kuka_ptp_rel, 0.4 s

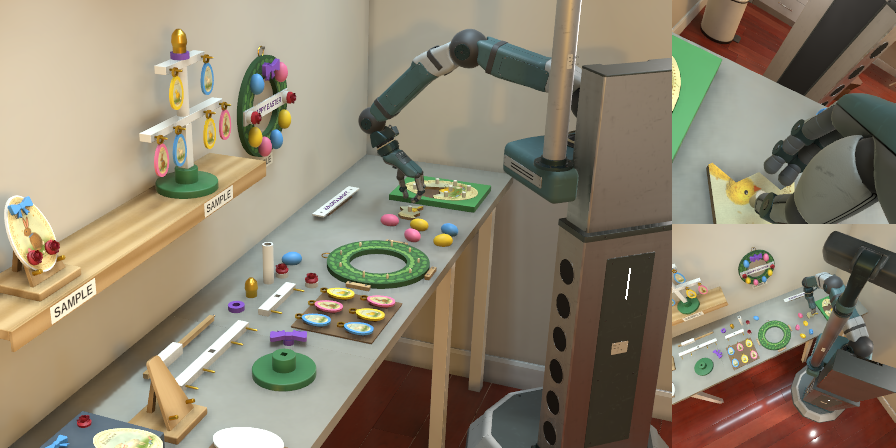R joints -41 69 68 79 -165, 443 304 56, 10 -11 -99, -87 -49 -4, 16, tips 15 31 124, 24 62 125, 7 63 125. Torso joints 682. Base. Camera -1917 1357 1046, 87 -31 -39, -33 -94 1

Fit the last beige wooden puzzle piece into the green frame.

PTP_REL {A1 -1.09, A2 -2.88, A3 5.03, A4 -8.64, A5 24.76}
GRIP(17.7)
SET_index({index_x -0.2, index_y 1.0, index_z 0.1})
